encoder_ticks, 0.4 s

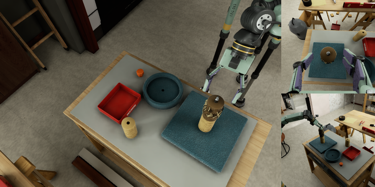R joints -47 107 67 109 94 85 -54, 773 -109 298, 55 -11 -83, -20 -98 0, 86. Torso joints 579. Camera 1209 -169 922, -46 -26 -85, -38 92 -8
1513,3269,2815,3284,3112,3016,1428,86,579

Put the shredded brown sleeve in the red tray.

1516,3243,2858,3303,3152,2987,1413,77,579
